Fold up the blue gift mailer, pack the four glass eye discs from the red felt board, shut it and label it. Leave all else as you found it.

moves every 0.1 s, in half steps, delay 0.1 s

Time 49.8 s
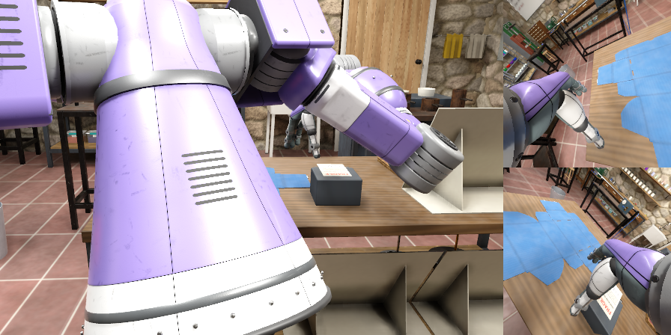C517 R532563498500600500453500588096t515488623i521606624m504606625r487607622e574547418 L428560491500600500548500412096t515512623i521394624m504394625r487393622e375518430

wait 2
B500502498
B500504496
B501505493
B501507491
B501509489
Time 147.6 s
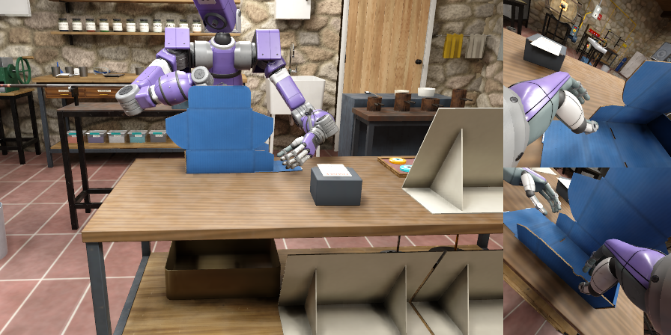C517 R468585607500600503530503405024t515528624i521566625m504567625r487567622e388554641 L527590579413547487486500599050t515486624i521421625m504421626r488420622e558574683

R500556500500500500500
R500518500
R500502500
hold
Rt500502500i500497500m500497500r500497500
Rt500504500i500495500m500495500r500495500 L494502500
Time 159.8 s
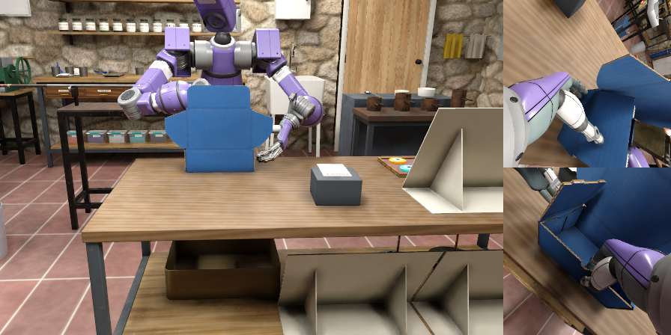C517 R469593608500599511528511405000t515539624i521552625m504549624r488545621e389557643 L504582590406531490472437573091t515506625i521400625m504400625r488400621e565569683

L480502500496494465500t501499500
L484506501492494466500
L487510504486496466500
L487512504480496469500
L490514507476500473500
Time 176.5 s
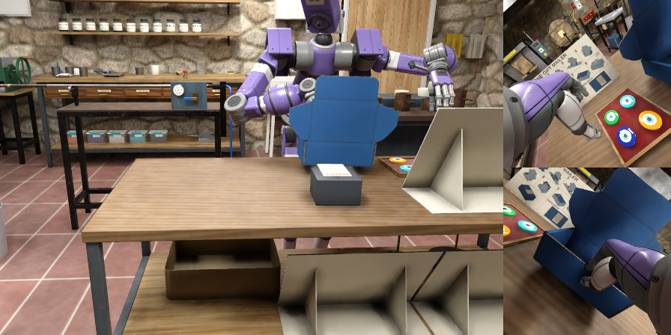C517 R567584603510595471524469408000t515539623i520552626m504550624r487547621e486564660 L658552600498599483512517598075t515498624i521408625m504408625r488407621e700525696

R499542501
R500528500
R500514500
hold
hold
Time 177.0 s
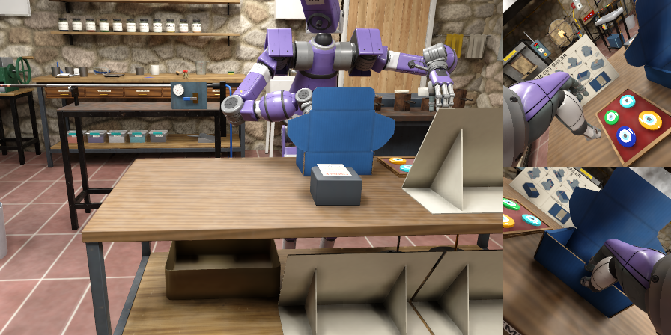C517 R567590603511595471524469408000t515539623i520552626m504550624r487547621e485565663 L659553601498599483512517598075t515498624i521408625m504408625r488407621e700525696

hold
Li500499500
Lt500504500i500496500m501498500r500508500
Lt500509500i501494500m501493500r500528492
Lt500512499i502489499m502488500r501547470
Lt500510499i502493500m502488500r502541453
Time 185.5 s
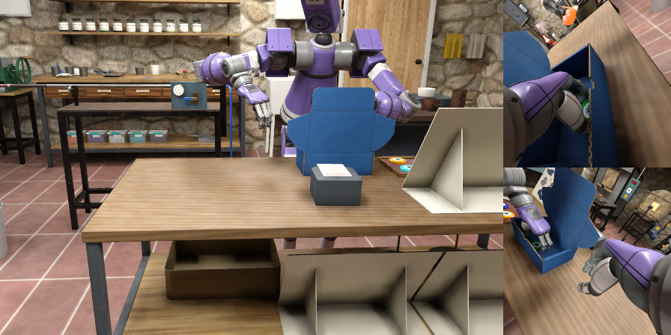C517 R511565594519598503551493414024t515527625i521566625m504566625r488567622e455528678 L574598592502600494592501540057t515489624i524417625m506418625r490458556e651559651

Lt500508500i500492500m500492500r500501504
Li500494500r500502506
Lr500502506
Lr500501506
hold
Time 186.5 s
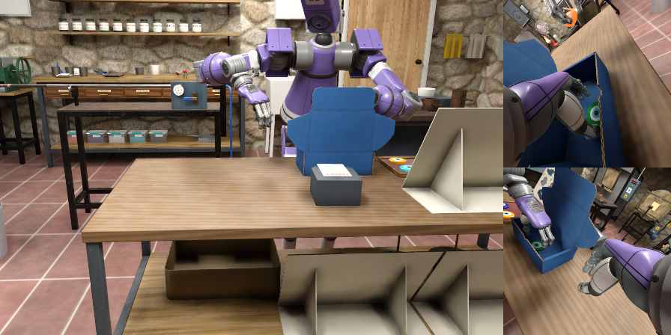C517 R511565594519598503551493414024t515527625i521566625m504566625r488567622e455528678 L574587592502600493592501540072t515497624i524410625m506410625r490460566e652555649

L538424502501496499500
L568454517501490499500
L590476529500488500500
L600488533500488500500
L602498529501488499500e582486557
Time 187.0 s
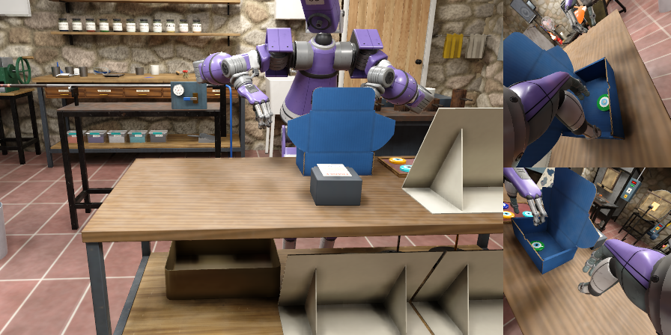C517 R511565594519598503551493414024t515527625i521566625m504566625r488567622e455528678 L590575596503600493589501546072t515497624i524410625m506410625r490460566e662551652

L602508523501488499500
L603516513501488501500
L605524506501488501500
L605524503501486499500
L606524505501486499500
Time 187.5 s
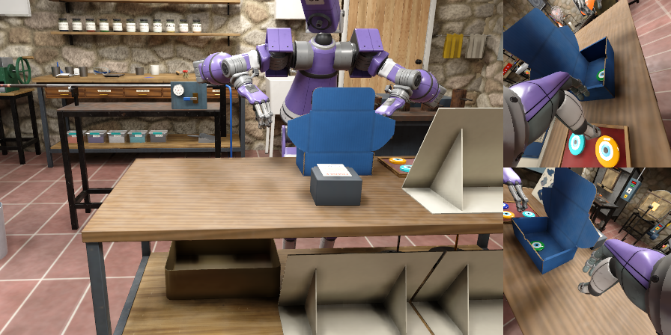C517 R511565594519598503551493414024t515527625i521566625m504566625r488567622e455528678 L621579601504600494582500557072t515497624i524410625m506410625r490460566e685547672

L606520505500486500500
L606518505500486500500
L607516506500486500500
L607514506500486500500
L583510505501490499500
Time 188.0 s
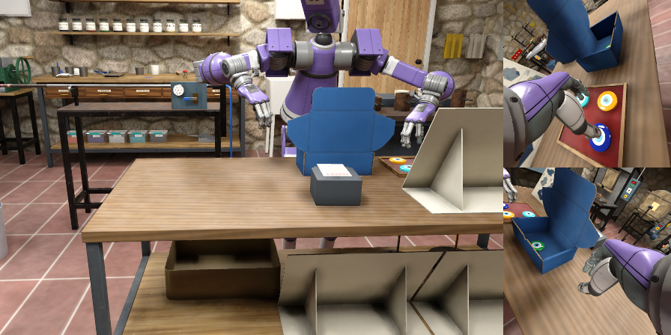C517 R511565594519598503551493414024t515527625i521566625m504566625r488567622e455528678 L649584602504600495574501567072t515497624i524410625m506410625r490460566e695540687

L540506503
hold
L500500500499500499500
hold
hold
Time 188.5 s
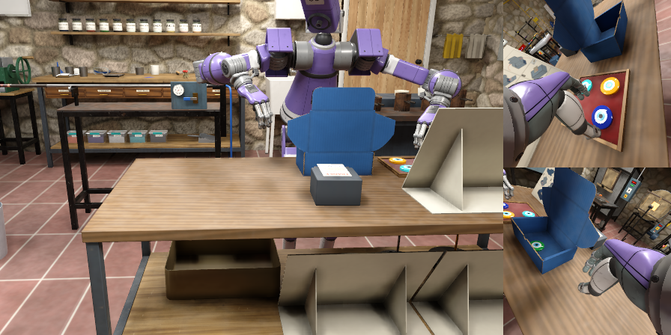C517 R511565594519598503551493414024t515527625i521566625m504566625r488567622e455528678 L654584603505600495573500568072t515497624i524410625m506410625r490460566e696538689

L501536499
L500568497
R500500500 L500570497e493520499
L500550500
L500524500
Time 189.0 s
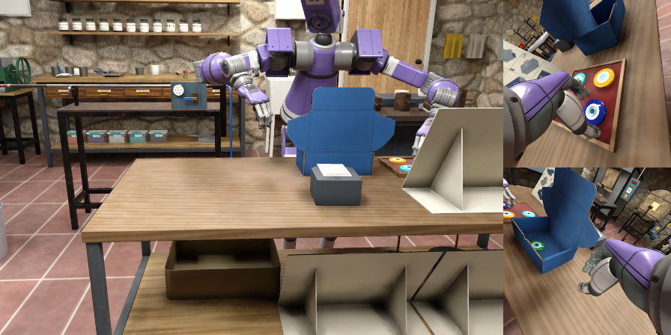C517 R511565594519598503551493414024t515527625i521566625m504566625r488567622e455528678 L655596602505600495573500568072t515497624i524410625m506410625r490460566e694542689

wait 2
Li499499500
L500502500t500497500i499503500m500503500
Lt500492500i500509500m500508500
Lt500488500i500512500m500512500
Lt500497500i500502500m500501500
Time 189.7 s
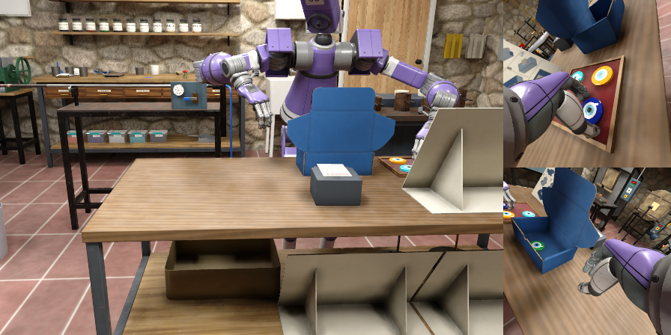C517 R511565594519598503551493414024t515527625i521566625m504566625r488567622e455528678 L654598602505600494573501568059t515490624i524416625m506417625r490460566e694543689

Lt500492500i499504500m500503500r500499499
Lt500487499i499507500m500505499r500500497
Lt501485499m500508499
L500494500t501486498i500509499m500507498r500500497
L500480500t501486498i500510499m500508498r500500497
L499450499500502500500
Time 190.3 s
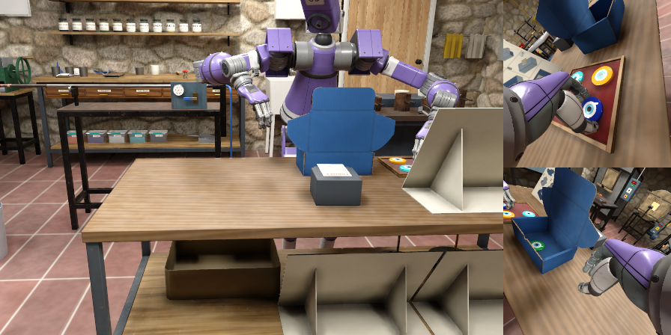C517 R511565594519598503551493414024t515527625i521566625m504566625r488567622e455528678 L654597602505600495573500568052t515486625i524419625m506420625r490460562e695542689

L489428500500506500500t501485498i499508499m500507499r500500497
L458436497500510500500
L425456495500516500500r500499497
L404474494501516501500
L395478494501514501500
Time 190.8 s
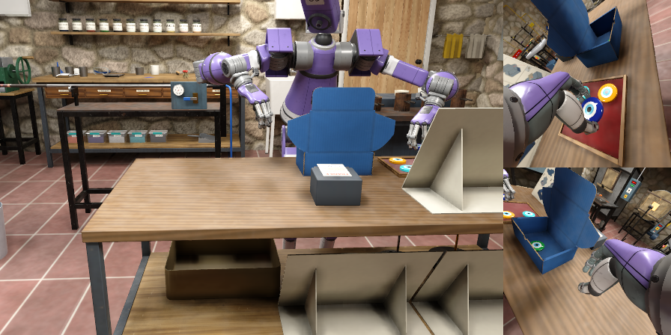C517 R511565594519598503551493414024t515527625i521566625m504566625r488567622e455528678 L644583602504600494579500562052t515486624i524419625m507420625r490459558e692542682

L394482495500514500500r500499499
L394482495500514500500
L395480497500516500500
L400476498500516500500r500499499
L398476494499516501500
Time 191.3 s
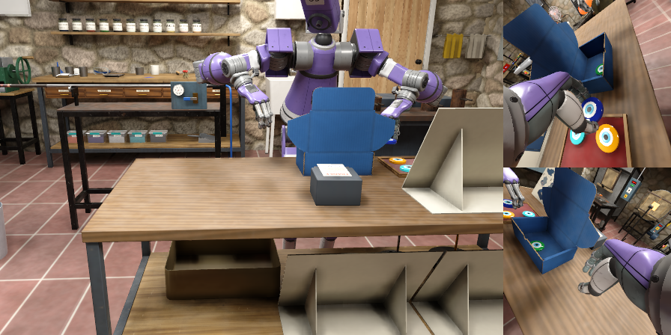C517 R511565594519598503551493414024t515527625i521566625m504566625r488567622e455528678 L616578600504600494586500551052t515486624i524419625m507420625r490458556e680548667

L397478487499518501500e438504432
L404490471500516500500e431500433
L403498458500516500500
L404504451499514501500
L408506450499514501500
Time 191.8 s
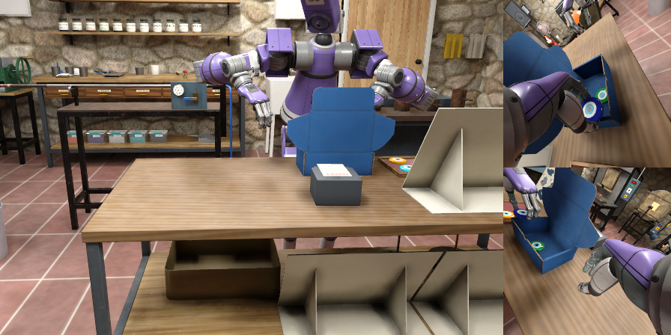C517 R511565594519598503551493414024t515527625i521566625m504566625r488567622e455528678 L589575593503600494593500537052t515486624i524419625m507420625r490457556e660549649

L411510450500516500500
L414516450500516500500
L432530457499514501500
L456546467499510501500
L480570480499506501500
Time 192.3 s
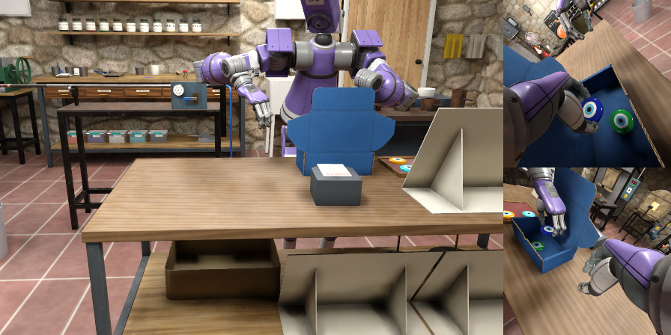C517 R511565594519598503551493414024t515527625i521566625m504566625r488567622e455528678 L568580581502600494597500524052t515486624i524419625m507420625r490457556e639547640

L493582490
L499576496
L499558499
L500534500
hold
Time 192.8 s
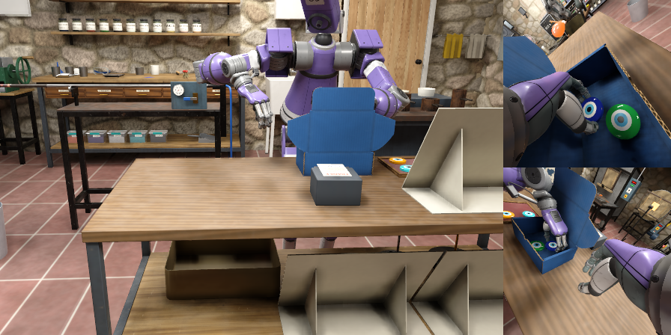C517 R511565594519598503551493414024t515527625i521566625m504566625r488567622e455528678 L566598579501600494597500522052t515486624i524419625m507420625r490457556e635554642

hold
hold
Lt501492500i499504500m500503500
Lt500499500i500501500m500501500
Lt500501500i500499500m500499500
Lt500501500i500498500m500498500
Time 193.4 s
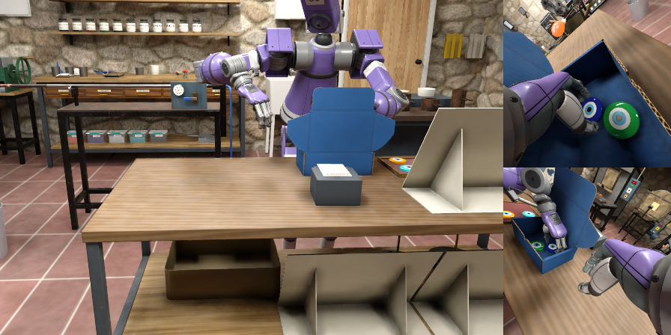C517 R511565594519598503551493414024t515527625i521566625m504566625r488567622e455528678 L566598579501600493597500522054t515488625i524419625m507419625r490457556e635554642

Lt500502500i500498500m500497500
Lt500502500i500497500m500497500
Lt500507500i500494500m500494500r500501504
Lr500503506
Lr500502508
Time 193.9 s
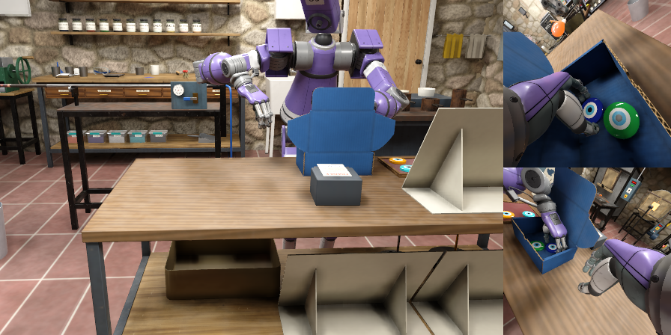C517 R511565594519598503551493414024t515527625i521566625m504566625r488567622e455528678 L566598579501600493597500522064t515492625i524413625m507414625r490458558e635554642

hold
Lr500500504
hold
L500476500
L501434501r500500501
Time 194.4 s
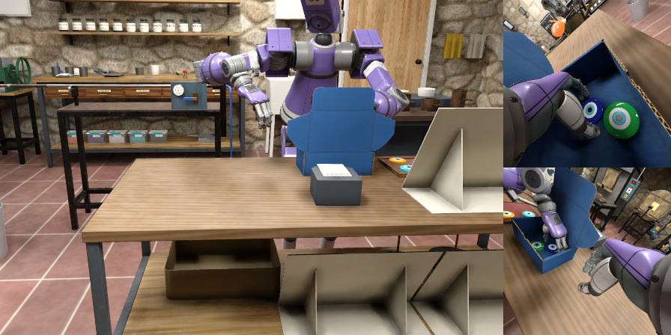C517 R511565594519598503551493414024t515527625i521566625m504566625r488567622e455528678 L566598579501600493597500522069t515495625i524411625m507412625r490460565e636553642

L506408506499498499500e523462483
L514408511500496500500
L535428519500488500500
L565458526501476499500
L589478530501470499500
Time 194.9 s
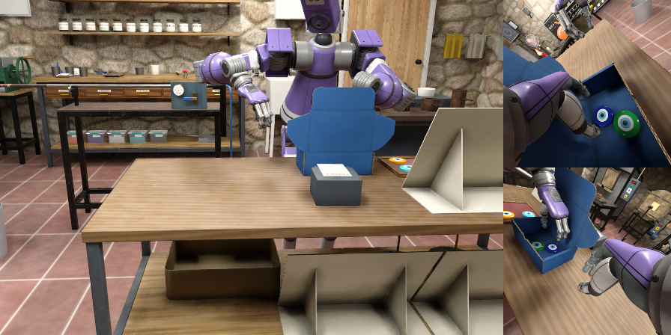C517 R511565594519598503551493414024t515527625i521566625m504566625r488567622e455528678 L571578582502600492596500529069t515495625i524411625m507412625r490460566e647547642

L602488535501470501500
L604494535501472501500
L602496535501474501500
L604500535501472499500
L604506532501470499500
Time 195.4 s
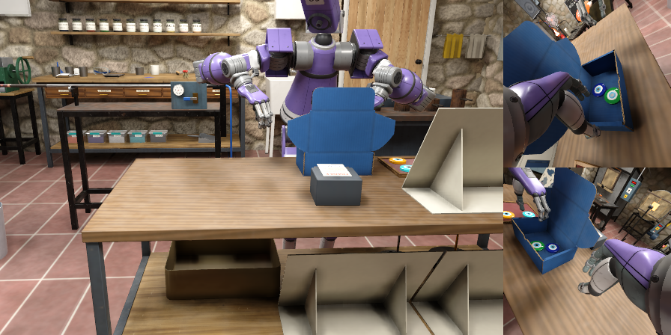C517 R511565594519598503551493414024t515527625i521566625m504566625r488567622e455528678 L598575591503600493585501553069t515495625i524411625m507412625r490460566e670549656

L604516532501468499500e575490573
L602526532501468501500e572488578
L595534530501470501500e560488578
L596542529501470499500e553486580
L572534522501478499500e538486561
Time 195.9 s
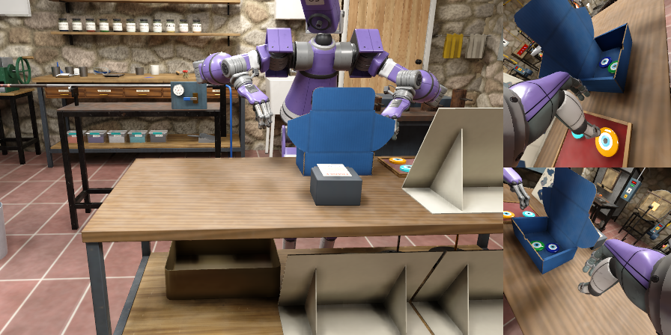C517 R511565594519598503551493414024t515527625i521566625m504566625r488567622e455528678 L625581600505600495566501575069t515495625i524411625m507412625r490460566e688546677

L537520512501488499500
hold
hold
hold
hold
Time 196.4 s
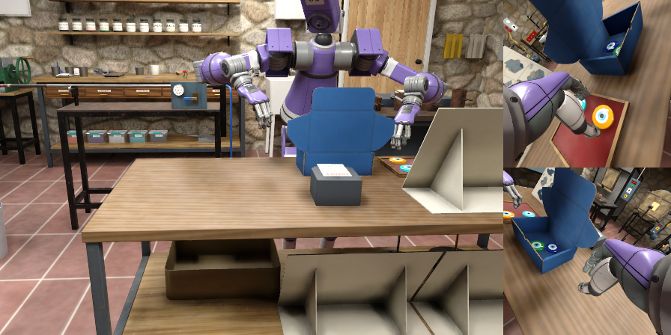C517 R511565594519598503551493414024t515527625i521566625m504566625r488567622e455528678 L632585602506600496559500580069t515495625i524411625m507412625r490460566e690545681

L500534500
L500568500
L500570500
L500550500
L500526500
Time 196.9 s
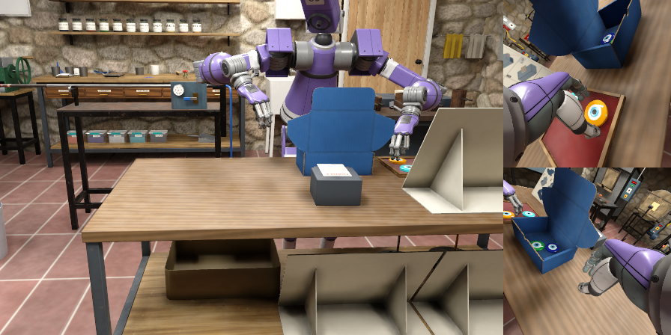C517 R511565594519598503551493414024t515527625i521566625m504566625r488567622e455528678 L632596602506600496560500580069t515495625i524411625m507412625r490460566e688550683

hold
hold
L501502501500500500500
hold
L500502500
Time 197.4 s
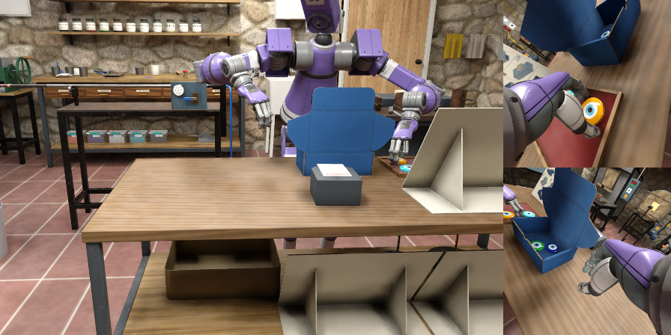C517 R511565594519598503551493414024t515527625i521566625m504566625r488567622e455528678 L632598602505600496560500580069t515495625i524411625m507412625r490460566e688550683

Lt500498500i500503500m500503500
Lt500493500i500509500m500508500
Lt500489500i500511500m500510500
Lt500489500i500506500m500505500
Lt500497500i500505500m500504500
Li500502500m500502500
Lt501494499i499505500m500504499r500500498
Lt501488499i499507500m500506499r500500497
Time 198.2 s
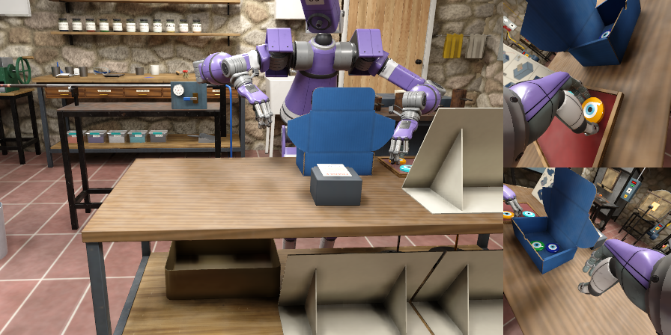C517 R511565594519598503551493414024t515527625i521566625m504566625r488567622e455528678 L632598602505600496560501580054t515489625i524419625m507421626r490460566e688550683

L501502501t501486498m500506498
L501494501t501485498i500509499m500509498r500500497
L501480501i500510499r500500497
L499446499t500486499
L490422499i499509499r500500497
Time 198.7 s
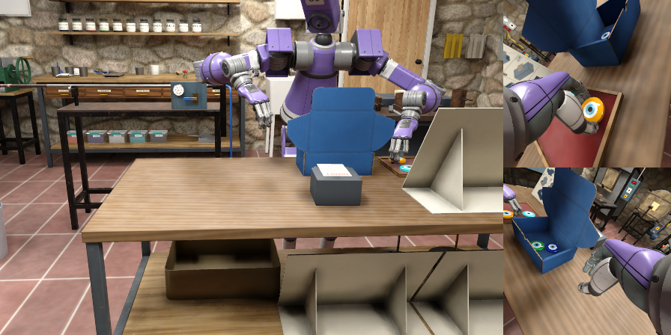C517 R511565594519598503551493414024t515527625i521566625m504566625r488567622e455528678 L632595602505600496560500580051t515488624i524421625m507422625r490460561e689549682

L460422500
L432436500
L411450498t501484498i499507499m499507499r500499498
L407464497
L400474492
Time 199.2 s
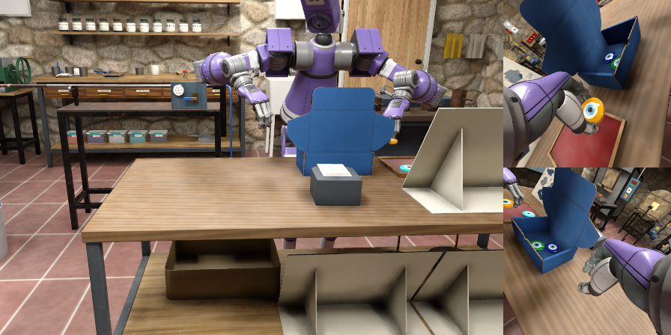C517 R511565594519598503551493414024t515527625i521566625m504566625r488567622e455528678 L617578602505600496560500580051t514488624i524421625m506423625r490459558e681550669

L400482490i499508499r500499499e434514430
L400492487e428512436
L398498482e421512440
L398502477r500499499
L398504474
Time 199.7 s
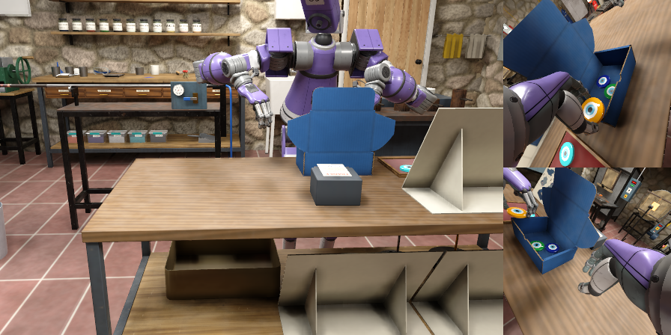C517 R511565594519598503551493414024t515527625i521566625m504566625r488567622e455528678 L590575598506600496560500580051t515488624i524421625m506423625r490458557e661554652

L401504474
L400506475
L405510475
L412516480499502501500
L434532490
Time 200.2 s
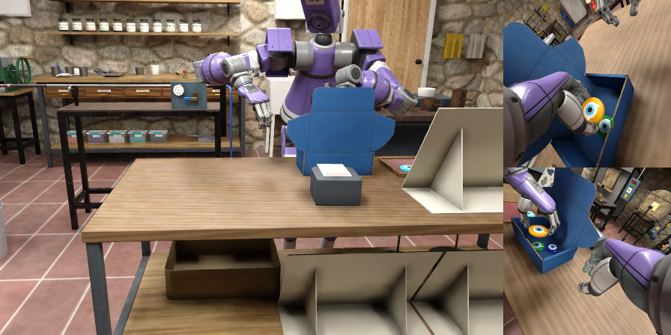C517 R511565594519598503551493414024t515527625i521566625m504566625r488567622e455528678 L564577591506600496560499580051t515488624i524421625m506423625r490457556e638554643

L458550497
L480570503
L493578504e500528520
L500572503
L501556501
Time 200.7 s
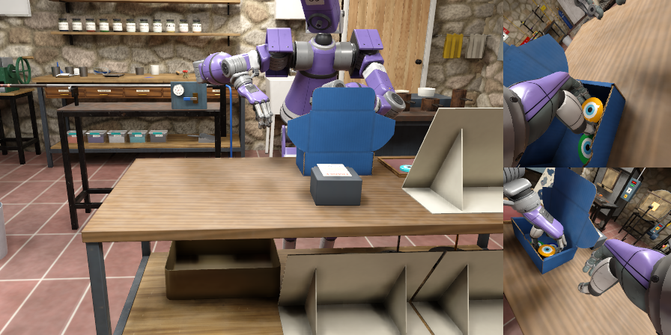C517 R511565594519598503551493414024t515527625i521566625m504566625r488567622e455528678 L556593591506600496560500580051t515488624i524421625m506423625r490457556e634560646

L500530500
L500512500
hold
hold
Lt501488499i499506499m500506499
